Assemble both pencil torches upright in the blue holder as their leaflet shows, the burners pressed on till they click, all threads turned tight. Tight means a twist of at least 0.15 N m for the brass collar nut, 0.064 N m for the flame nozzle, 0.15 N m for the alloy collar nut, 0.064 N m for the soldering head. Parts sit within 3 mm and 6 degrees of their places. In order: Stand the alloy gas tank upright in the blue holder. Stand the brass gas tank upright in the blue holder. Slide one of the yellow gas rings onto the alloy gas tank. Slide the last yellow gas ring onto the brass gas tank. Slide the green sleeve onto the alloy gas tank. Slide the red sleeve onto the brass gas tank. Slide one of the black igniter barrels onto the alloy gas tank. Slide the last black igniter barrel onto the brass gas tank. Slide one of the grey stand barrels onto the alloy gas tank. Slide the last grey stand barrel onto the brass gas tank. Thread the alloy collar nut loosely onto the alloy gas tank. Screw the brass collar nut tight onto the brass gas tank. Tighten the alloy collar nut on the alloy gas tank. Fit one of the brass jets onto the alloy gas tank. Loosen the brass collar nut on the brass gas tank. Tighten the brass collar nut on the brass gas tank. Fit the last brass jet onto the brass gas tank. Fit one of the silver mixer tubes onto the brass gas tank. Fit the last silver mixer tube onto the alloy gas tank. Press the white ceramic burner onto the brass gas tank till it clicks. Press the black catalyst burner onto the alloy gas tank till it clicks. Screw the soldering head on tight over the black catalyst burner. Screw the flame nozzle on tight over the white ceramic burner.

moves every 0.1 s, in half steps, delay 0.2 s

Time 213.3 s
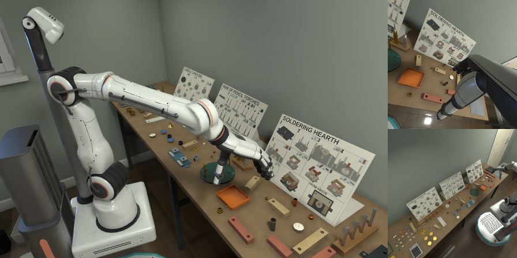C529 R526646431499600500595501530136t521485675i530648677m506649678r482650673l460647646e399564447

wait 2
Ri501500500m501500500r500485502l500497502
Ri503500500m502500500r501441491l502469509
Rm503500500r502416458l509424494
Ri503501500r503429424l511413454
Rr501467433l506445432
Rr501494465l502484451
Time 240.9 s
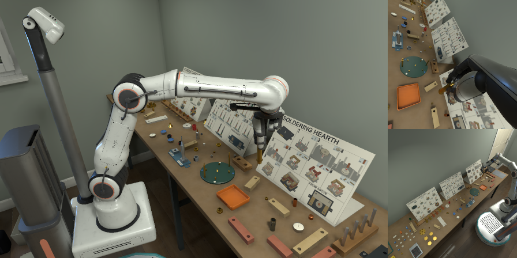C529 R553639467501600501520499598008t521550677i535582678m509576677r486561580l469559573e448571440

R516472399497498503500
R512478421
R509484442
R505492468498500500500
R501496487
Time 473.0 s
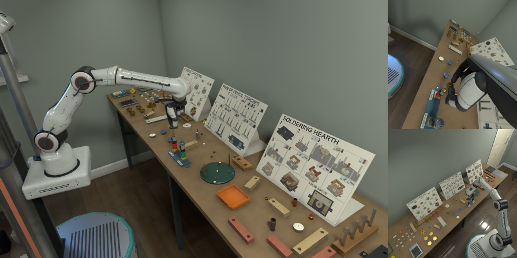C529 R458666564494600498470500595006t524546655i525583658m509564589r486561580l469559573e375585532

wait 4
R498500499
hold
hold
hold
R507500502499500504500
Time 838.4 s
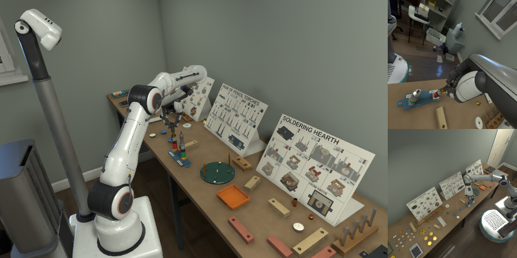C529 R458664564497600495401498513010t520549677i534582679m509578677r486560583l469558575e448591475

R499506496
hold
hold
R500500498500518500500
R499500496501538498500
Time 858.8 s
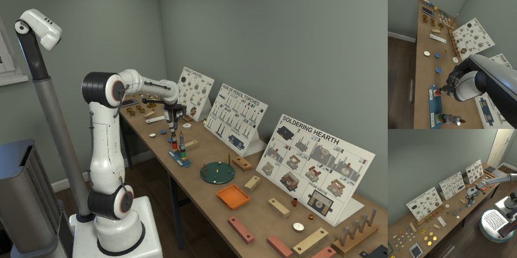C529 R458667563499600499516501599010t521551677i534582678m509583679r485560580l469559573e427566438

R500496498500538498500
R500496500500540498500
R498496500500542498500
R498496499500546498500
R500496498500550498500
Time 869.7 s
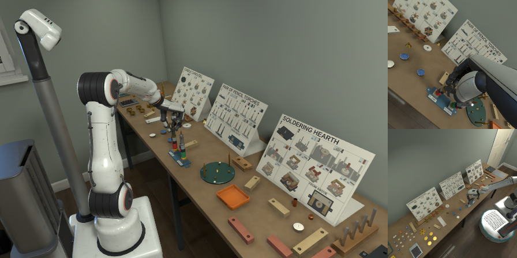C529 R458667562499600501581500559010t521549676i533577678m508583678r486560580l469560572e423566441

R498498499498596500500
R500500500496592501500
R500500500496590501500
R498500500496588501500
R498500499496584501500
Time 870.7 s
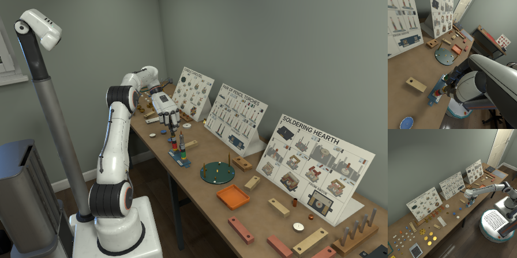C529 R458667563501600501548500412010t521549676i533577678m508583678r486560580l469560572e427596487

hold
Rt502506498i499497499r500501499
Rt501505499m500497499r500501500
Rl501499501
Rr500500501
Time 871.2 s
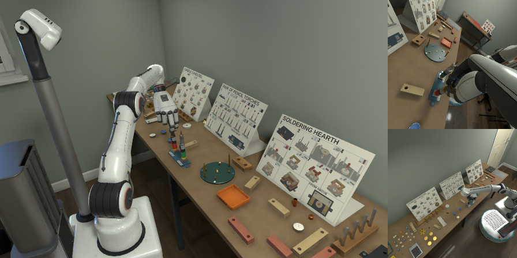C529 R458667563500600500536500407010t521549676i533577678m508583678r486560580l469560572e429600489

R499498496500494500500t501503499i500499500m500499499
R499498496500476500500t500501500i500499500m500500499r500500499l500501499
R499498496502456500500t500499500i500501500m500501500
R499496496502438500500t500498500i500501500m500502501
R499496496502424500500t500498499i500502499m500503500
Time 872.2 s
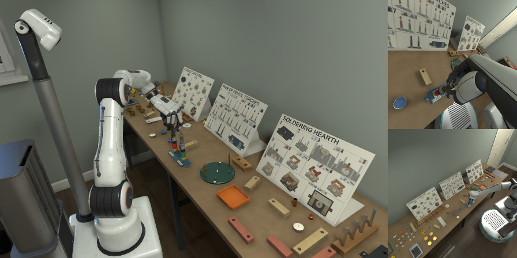C529 R458667563500600499597500477024t521543676i534587678m509589678r486559583l469558574e421577465

R499496496504404499500r500500503l502497505
R499496496504406499500l501498504
R501494496504408499500r500500503
R501494498504424499500r500500503l500500502
R501494498504444501500r500500503l500501502
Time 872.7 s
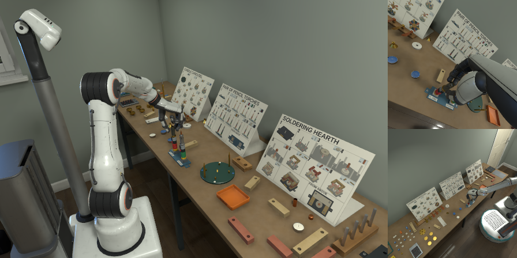C529 R458668563500600498584501555025t521543676i534589678m509589678r486558589l470554582e422568446

R501496498504452501500
R503498497502454501500r500499502
R503496497502458501500
R503496497502462501500
R503498497502462500500
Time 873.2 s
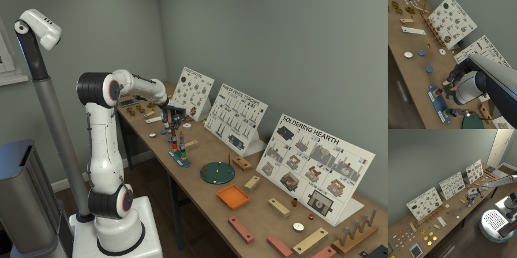C529 R458667563500600499541501591025t521543676i534589678m509589678r486557594l469555584e425565437

R501498498502462500500
R501498498500462502500
R501498498500462502500
R500498500500458502500
R500498498500454502500
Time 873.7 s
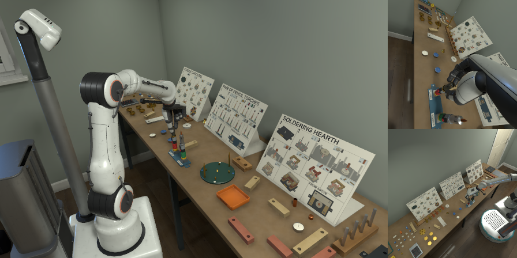C529 R458667563501600500506500600025t521543676i534589678m509589678r486557594l469555584e427566438

R502498500500452502500
R500498498500446502500
R500500498500438502500
R500500500500430502500
R500500500499420502500
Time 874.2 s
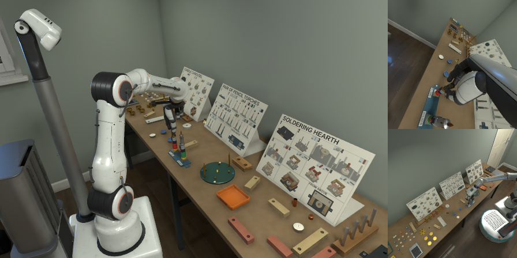C529 R458667563501600500463500593025t521543676i534589678m509589678r486557594l469555584e432568444

R500500498498412500500
R500500500498410500500
R500498500497418503500
R500500498495436503500
R500500498496458501500
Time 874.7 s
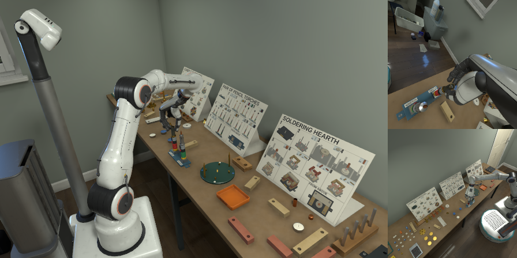C529 R458667563501600502408501539025t521543676i534589678m509589678r486557594l469555584e442578461

R498498499496478501500
hold
hold
R500498498
hold
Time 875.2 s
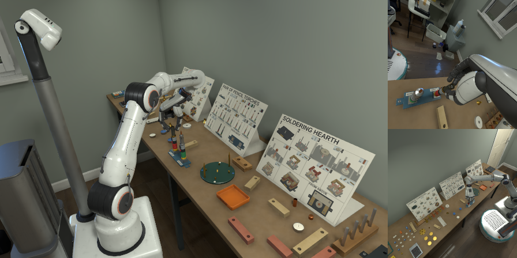C529 R458667563500600500401500513025t521543676i534589678m509589678r486557594l469555584e446586472

hold
Rt500504500i500496500m500494500
hold
Rt500504500i500495500
Rt500504500i500495500m500494499
Rt500504500i500495500m500494500
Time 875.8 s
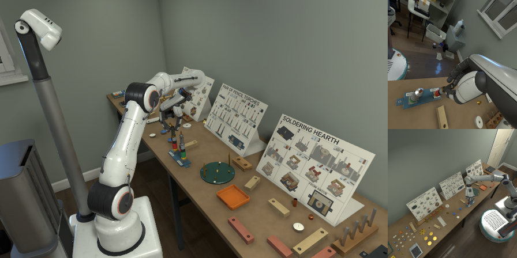C529 R458667563500600500401500513018t522546676i534586678m509584678r486557594l469555584e446587472

Rt500499500i500495500
Ri500495500m500501500
Ri500495500
Ri500494500
Rt500506499i499498499m500495499r500500499
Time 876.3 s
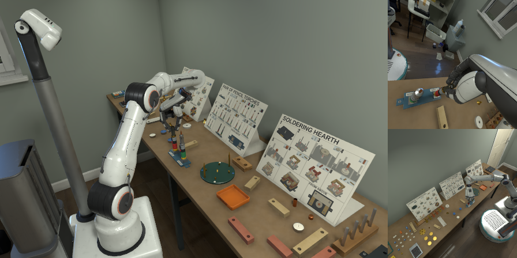C529 R458667563500600500401500513013t522545677i534579678m509581679r486557594l469555584e446587472

Rt501510498i499498498m500493498r500500496l501501496
Rt501508498i499500498m500495498
R499498496502508500500t501508498i499498499m500496498r500500496
R499498496502524500500t500509498i499497499m500495498r500500496l501501496
R499496496500546500500t500510498i499496499m500494498r500500496
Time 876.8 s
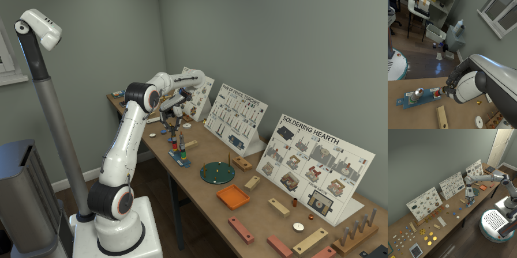C529 R458667563500600500401500515010t522548676i533578677m509580678r486557590l470556581e446586471

R499498496500570500500t501511497i499495498m500493497r500501496l501501497
R499498496502584500500t501513496r500501496l500501497
R501496494504590499500i499494498m499492496r499501496l500501497
R501496494504588499500i499495498r499501496l500501497
R499496496504576499500l500501497
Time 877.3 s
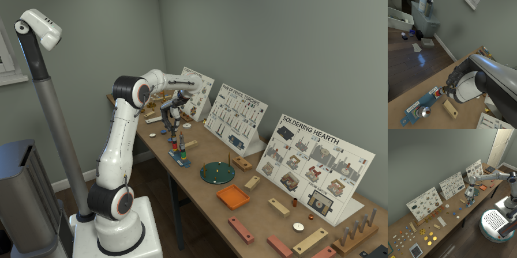C529 R458667563500600498431501572009t522548676i533578677m509580678r486558583l470558575e439574455

R499496496504570499500
R499496496504562499500r500502498
R499496496503552497500
R500496498501546498500
R500496498501544498500r499502499
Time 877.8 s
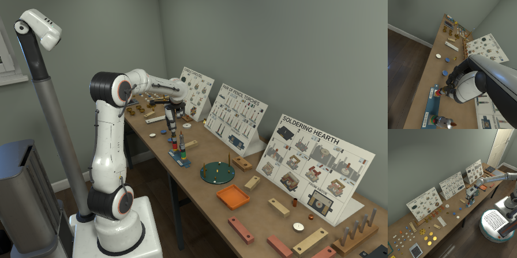C529 R458667563499600499483500598009t522548676i533577677m509580678r486559580l469559573e431568443

R500496498501542498500
R498496499501538498500
R498496499501536498500
R498496499500536498500
R498496499500538498500
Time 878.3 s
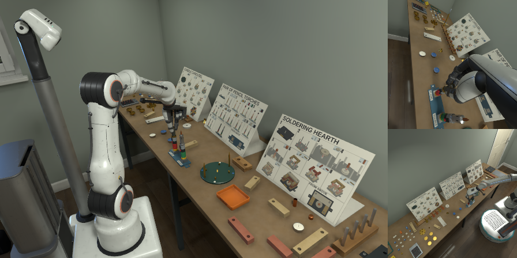C529 R458667563499600500523500597009t522548676i533577677m509580678r485561579l469559572e426566437

R500496498500538498500
R500496498500540498500
R498498499500546498500
R498498499500552498500
R500496500498556499500
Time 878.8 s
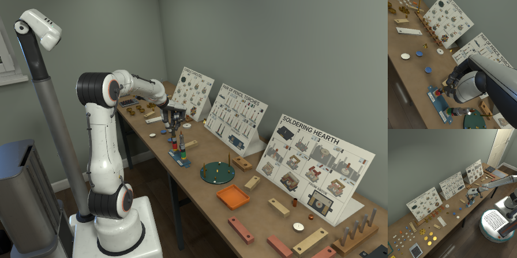C529 R458667562499600501561500579009t522548676i533577677m509580678r485561579l469559572e424565437

R500496500498570499500
R500498500498586499500
R498498500498594499500
R498498500498594500500
R498498499498596500500
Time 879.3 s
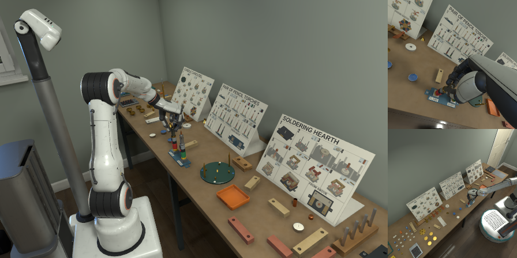C529 R458667563500600501598500520009t518548676i534577677m509581678r485561579l469559572e422570452

R500498498496594501500t505513497i499498500m500489496
R498498500496592501500
R500500500496588501500
R500502498498582500500t505513496m498487493
R500502498499578502500
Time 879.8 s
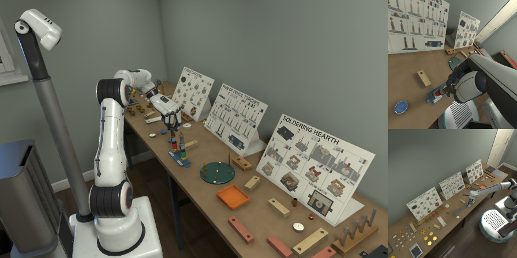C529 R458667563501600501578500438009t519549676i533575677m510583680r485561579l469559572e423585476

R498502499499564502500
R498502499499548502500
R497502497499530502500
hold
R499500496500504502500
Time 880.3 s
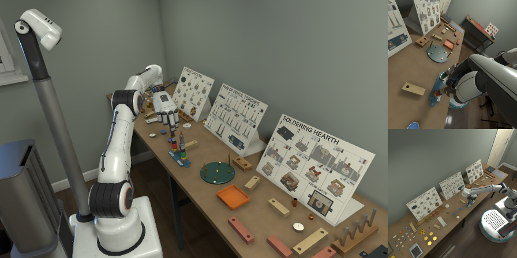C529 R458667563501600500537500407008t521549676i533575677m508582678r485561579l469559572e428599489

Rt501512496i500501500m500488495
R500500498
hold
hold
hold
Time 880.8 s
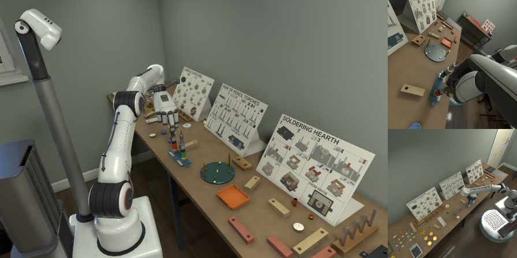C529 R458667563500600500535500406008t523549676i533575677m509581678r485561579l469559572e429600489

Rt500506499m500494498
Rt500501500m500499500l500500501
Rt500499500i500501500m500501500l500500501
Rt500499500i500502500m500502500l501500500
Rt500498499i500503500m500502499l501500500
Rt500498499i500504500m500503499
Rt500493500i500512501m500508500r501497504l501498503
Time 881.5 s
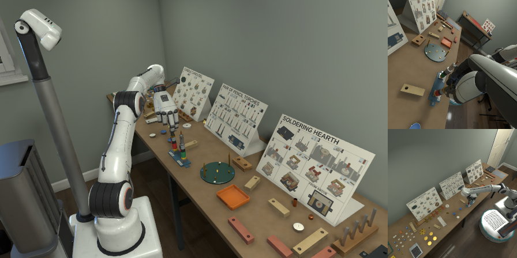C529 R458667563500600500535500406013t523546676i533577677m509584678r485561579l469559573e429600489

R499498496t499494501i501511501m500507500r500498504l501497505
Rt499497501i501509501m500504500r500497509l501498508
Rt499501500r500500506l501499507
Rr500499504
Rr500500503l501499503
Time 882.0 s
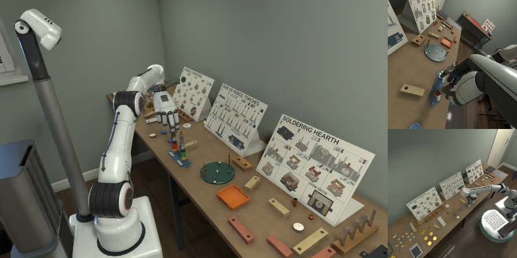C529 R458667563500600500535500406028t522541677i533590678m509591678r486558588l469556580e429599489

R500498498500492500500r500500503l500500502
R499498496500480500500r500500503l500500502
R499498496500464500500r500500503
R499496496500446500500r500499502
R500496498502436500500
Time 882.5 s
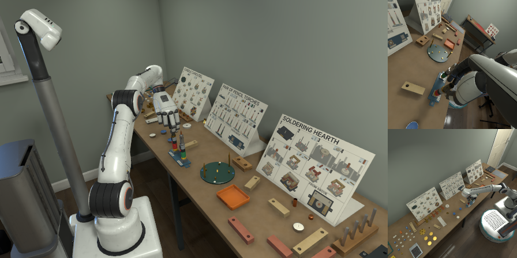C529 R458667563500600500545500411027t521542676i534590678m509591678r486558592l469556584e428598488

R499496496501434498500
R499496496501446498500
R498496499501462498500
R500496498502480500500
R500498498502490500500
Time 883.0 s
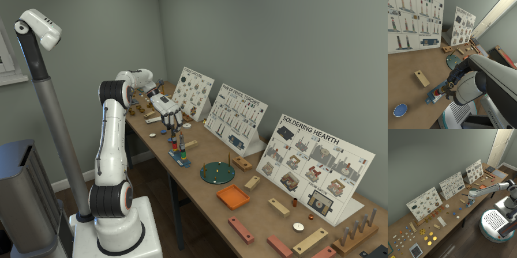C529 R458667563500600500586500449027t521542676i534590678m509591678r486557593l469556584e422583474

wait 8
R501498498
hold
R501498498
hold
hold
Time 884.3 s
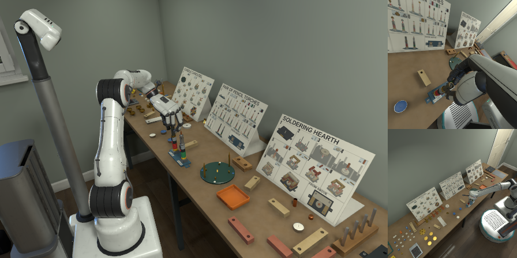C529 R458667563500600501588500453027t521542676i534590678m509591678r486557593l469556584e422581472

Rt500504500i500495500m500495500
hold
Ri500495500m500495500
Rt500503500i500495500m500495500
Rt500503500i500495500m500495500
Rt500503500i500494500m500495500
Rt500499500i500499500m500495500
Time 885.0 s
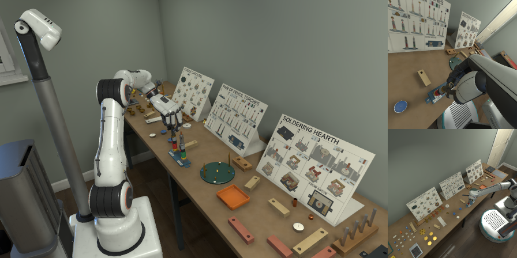C529 R458667563500600501588500453016t522546676i534583678m509584678r486557593l469556584e422581472

Rm500495500
Rt500499500m500495500
Rt500501500i500498500m500499500
Rt500507499i499496499m500499499r500500499l501500499
Rt501510498i499495498m500498498r500500496l501501496
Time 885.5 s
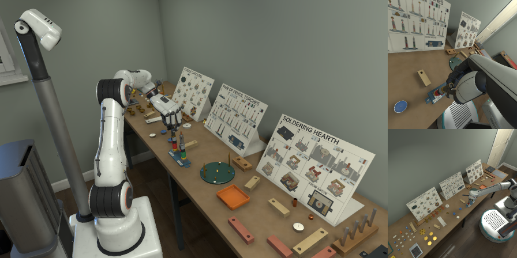C529 R458667563500600501588500453013t521545677i534582678m509577678r486557593l469556584e422581472

R500498498500508500500t501510497i499495498m500497498
R500498498500520500500i499494498m500496498r500500496l501501496
R502498500500536500500t501509497r500500496l501501497
R502498500498554500500t501510497i498493498m499496498r500501496l501501497
R500500500499562502500t501512497i498492498m499495498r500501496l500501497
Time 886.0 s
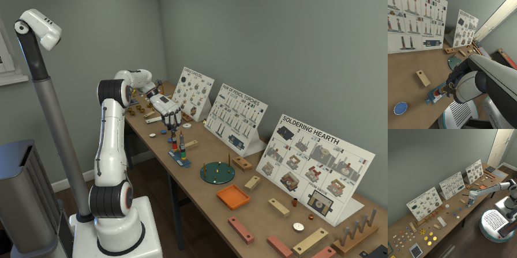C529 R458667563500600501582500443010t521548676i534581678m509577677r486557589l470557580e423585476

R500500498500562502500t503512497r500501496l500500497
R500500498500554502500t505512497r500501496l500501497
R501500498499538502500t507512497m500494497r500501496l500501497
R500500498499522502500
Rt508512497i498493497m500497498r499502498l500501498
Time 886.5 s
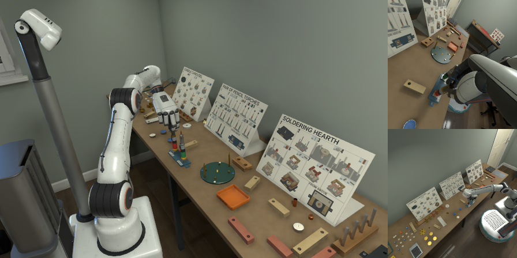C529 R458667563501600500546500411009t517548676i534579678m509577678r486558583l470558575e427596487

R501500496500502500500
R501500496
Rt509511497i498492497r500501499
hold
hold
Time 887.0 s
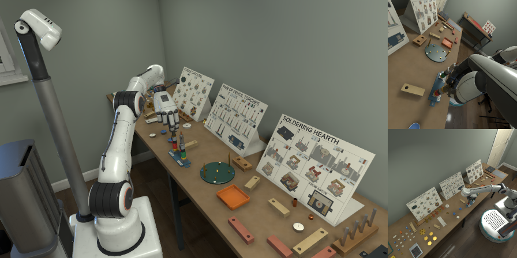C529 R458667563500600500537500407007t518549676i534581678m509575676r486561580l469560572e429600489

hold
R499498496t505506499i499495499m500499500
R499496496t499500500i500499500m500500501
Rt500499500i500501500m500501500
R500494498500500500500t500498500i500502500m500502500
R500482498500492500500t501498499m500503499
R499468496500480500500t501497500i500502500m500503500
R499454496502472500500t502492500i499509499m500513500r500500504l501498504
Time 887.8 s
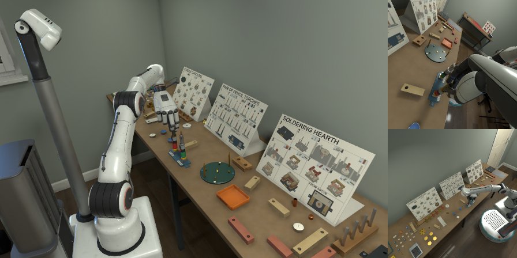C529 R458666563500600500538500407012t517547676i534583679m509577677r486561580l469560572e429600489

R497446495502468500500t503487501i500514499m500518501r500498505l500498504
R487448489500474500500t503484501i500517499m500521501r500497510l501497508
R473456482500484498500t502490501i500511500l500499505
R456462474500492498500t501497500r500500505l500500504
R447464468r500500503l500500502
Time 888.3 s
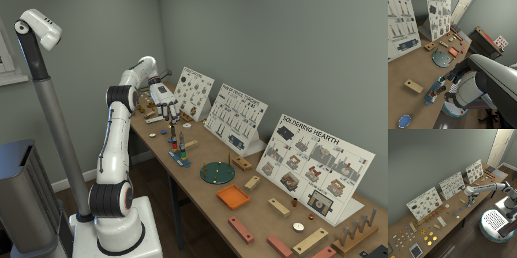C529 R455653562500600500560500420049t521530677i534601678m509600678r486558589l469556580e424590481

R456472470t500501500r500500503l500500502
R468482477l501500502
R485492487r500499502l501500502
hold
Rr500500501l500499501
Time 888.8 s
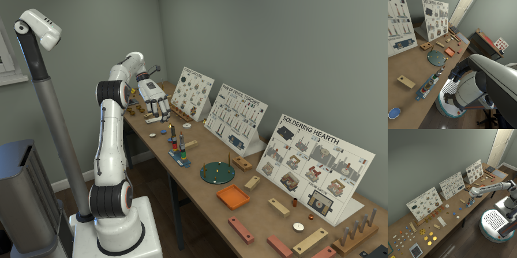C529 R445646556500600500561500421050t521531677i533602678m509602678r486558593l469557583e420584475

Rl500499501
hold
hold
hold
hold
